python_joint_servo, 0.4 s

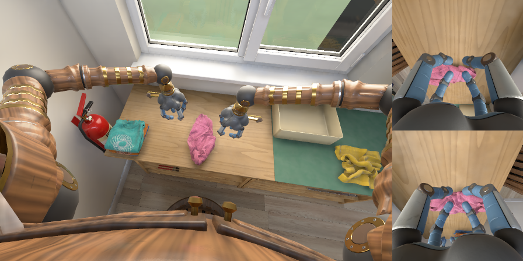R joints 37 80 -120 110 69 -60 -55, 558 -85 968, 0 11 -99, -70 71 8, 40, tips 0 -30 179, 30 0 179, 0 30 179, -30 0 179. L joints 51 74 -113 104 72 -68 -77, 611 201 974, -1 -11 -99, 71 70 -8, 40, tips 0 30 179, 30 0 179, 0 -29 179, -29 0 179. Torso joints 555. Base. Camera 102 11 1780, 46 7 -88, 15 -99 0
right.servo_j([0.650, 1.388, -2.093, 1.914, 1.211, -1.050, -0.962])
right.gripper.move(0.040)
right.move_thumb(0.000, -0.030, 0.179)
right.move_index(0.030, 0.000, 0.179)
right.move_middle(0.000, 0.030, 0.179)
right.move_ring(-0.030, 0.000, 0.179)
left.servo_j([0.890, 1.288, -1.964, 1.815, 1.250, -1.189, -1.349])
left.gripper.move(0.040)
left.move_thumb(0.000, 0.030, 0.179)
left.move_index(0.030, 0.000, 0.179)
left.move_middle(0.000, -0.029, 0.179)
left.move_ring(-0.029, 0.000, 0.179)
torso.move(0.555)
base.move(0.000, 0.000, 0.000)

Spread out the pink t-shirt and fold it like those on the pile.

right.servo_j([0.551, 1.329, -2.098, 1.855, 1.165, -1.047, -0.894])
left.servo_j([0.833, 1.264, -1.957, 1.764, 1.258, -1.199, -1.340])
left.move_thumb(0.000, 0.029, 0.179)
left.move_middle(0.000, -0.030, 0.179)
left.move_ring(-0.030, 0.000, 0.179)
